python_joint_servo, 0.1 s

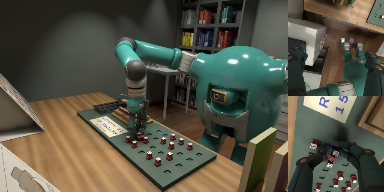R joints 120 70 -92 103 -76 79 43, 508 -199 40, -6 1 -100, -97 -23 6, 14, tips 0 -16 145, 12 15 147, -12 14 147. L joints 150 97 -72 118 -46 115 -26, 329 277 322, 0 -1 -100, -1 -100 1, 126, tips 0 75 145, 12 -74 147, -12 -74 147. Torso joints 367. Base. Camera 1002 219 376, -75 -60 -29, -63 77 4
right.servo_j([2.092, 1.225, -1.601, 1.796, -1.331, 1.373, 0.755])
right.gripper.move(0.014)
right.move_thumb(0.000, -0.016, 0.145)
right.move_index(0.012, 0.015, 0.147)
right.move_middle(-0.012, 0.014, 0.147)
left.servo_j([2.614, 1.686, -1.260, 2.062, -0.809, 2.003, -0.446])
left.gripper.move(0.126)
left.move_thumb(0.000, 0.075, 0.145)
left.move_index(0.012, -0.074, 0.147)
left.move_middle(-0.012, -0.074, 0.147)
torso.move(0.367)
base.move(0.000, 0.000, 0.000)

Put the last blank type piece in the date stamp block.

right.gripper.move(0.005)
right.move_thumb(0.000, -0.012, 0.145)
right.move_index(0.012, 0.010, 0.147)
right.move_middle(-0.012, 0.011, 0.146)
